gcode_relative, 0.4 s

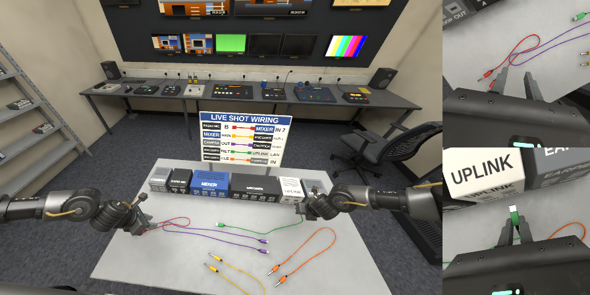R 503 -358 64, 34 0 -94, -2 -100 0, 14. L 365 332 130, 29 -24 -93, -64 -77 1, 35. Base. Camera 133 7 800, 74 7 -67, 9 -100 0

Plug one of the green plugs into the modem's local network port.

T1 G91 G1 X12.5 Y-0.1 Z-1.6 A0.1 B-0.7 C0.5 S0.2
